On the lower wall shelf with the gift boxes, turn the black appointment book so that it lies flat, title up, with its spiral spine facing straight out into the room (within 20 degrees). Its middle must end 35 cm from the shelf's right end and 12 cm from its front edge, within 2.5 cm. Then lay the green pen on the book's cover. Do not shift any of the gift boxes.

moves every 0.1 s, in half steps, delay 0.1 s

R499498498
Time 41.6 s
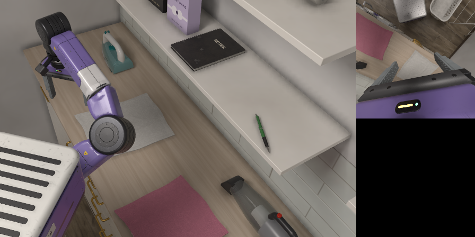C547 R425718475500600500403500524110e468690414

R499504498
R499518498e500520500
R499534498e500536500
R500542500e500544500
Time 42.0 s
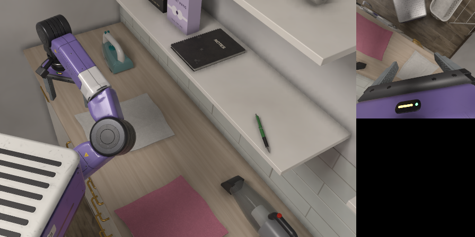C547 R424721475500600500403500524110e469692414

R499544498e502544499
R499540498e500542500
R499524498e497532502
hold
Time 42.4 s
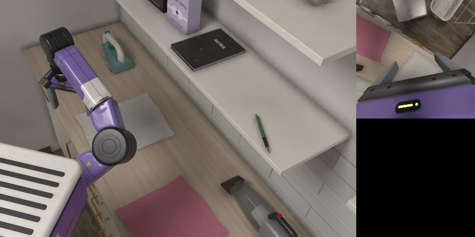C547 R425731475500600500403500524110e469701414

hold
hold
hold
hold
R508496505507506500460
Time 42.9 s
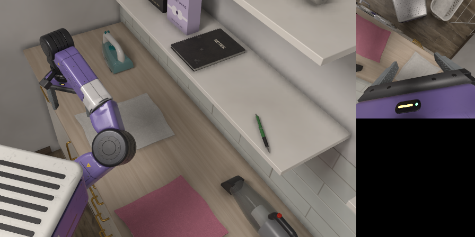C547 R424731475500600500403500524110e468703414

R516492511514514500460
R524488515520520501460
R527484520524522501479e518512472
R530482521527524502500e519516471
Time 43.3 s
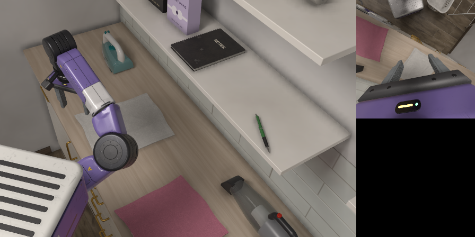C547 R428730477500600509405497532069e470703410

R532482520527526502500e518516469
R533482522527526502500e519520474
R533482522527526502500e519520474
R533482522529526500500e517520475
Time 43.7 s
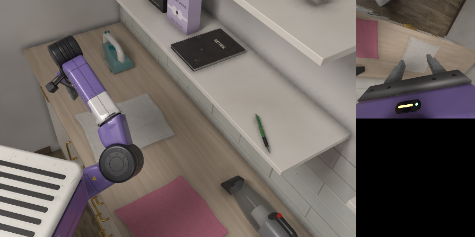C547 R435726482502596529413487548066e475707405

R533482522529526500500e516522477
R532480520527526502500e514516477
R534480519526526500500
R534482519526524500500e513518480
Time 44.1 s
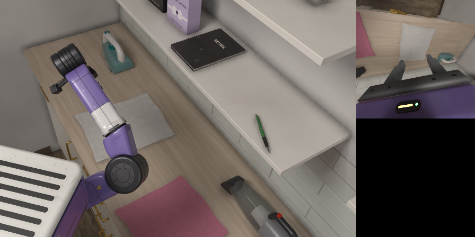C547 R442723487508588547425474561066e478711399

R535480520527526502500e513524487
R535480520529526500500e512522485
R534480519529526500500
R535480518527526502500
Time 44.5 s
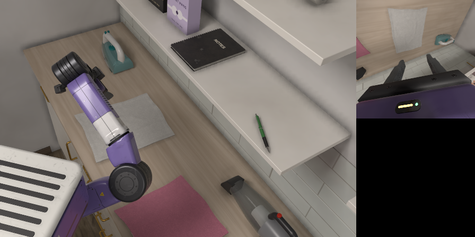C547 R450719492518577561438461568066e481715396

R535480518526526500500
R534478516526524500500
R534478516529526500500
R536478515529526500500
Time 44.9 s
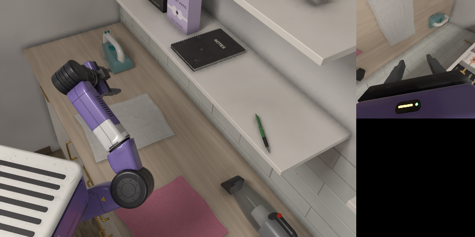C547 R458715496530564571452446569066e482717392

R534478516527526502500
R536480515527526502500
R536478515528526499500
R536478515528526499500
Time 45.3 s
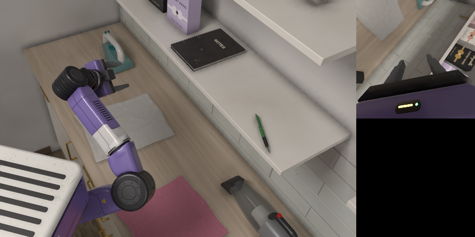C547 R466711500544549575466431564066e483718391

R533478514527524502500
R535480513527524502500e500510519
R535480513526526500500e499508524
R535480513528526499500
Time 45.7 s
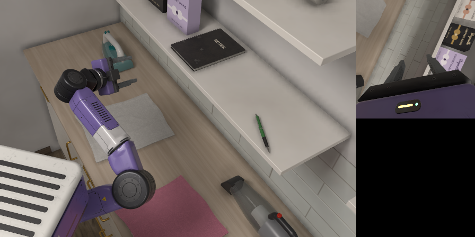C547 R474706504558534574479419554066e483720393

R535478511529526500500e492488517
R535478511527526502500e491486520
R535478511526526500500
R534480512526526500500
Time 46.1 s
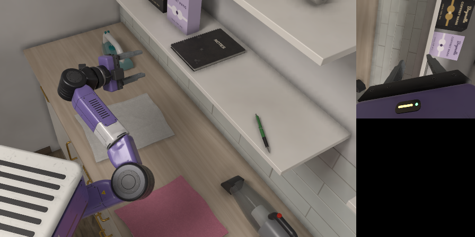C547 R482702507571521567489409540066e482718398

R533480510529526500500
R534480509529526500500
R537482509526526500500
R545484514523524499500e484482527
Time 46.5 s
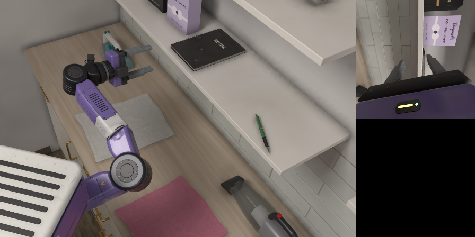C547 R490699510583509555496402521066e480719406

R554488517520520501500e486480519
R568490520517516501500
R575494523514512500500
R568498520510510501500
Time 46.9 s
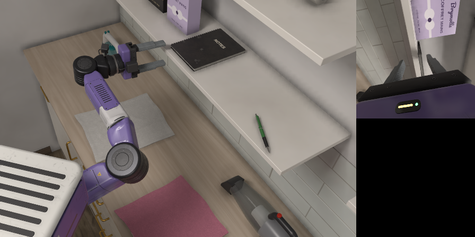C547 R502696514591502542500400506066e477717412

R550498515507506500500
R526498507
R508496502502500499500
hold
